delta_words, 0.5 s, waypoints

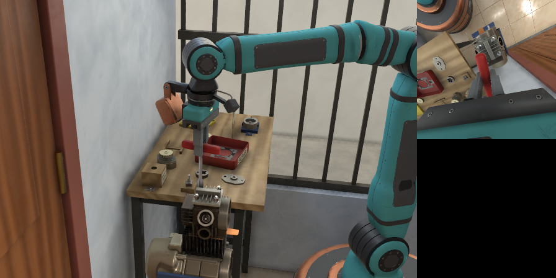R -7 499 1014, 0 100 -1, -39 -1 -92, 18. Base. Camera 712, 1 42 91, 100 -3 0

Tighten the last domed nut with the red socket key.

R right 2 down 1 away 2 cw 70 tipright 1 close 17 B500499501
